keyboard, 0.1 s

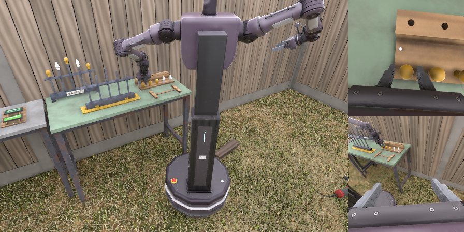R 671 431 1442, -74 49 46, 53 0 85, 110. L -263 794 1650, -18 93 31, 87 0 49, 47. Base. Camera 1615, 0 56 83, 100 0 0

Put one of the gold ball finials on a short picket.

L> x33
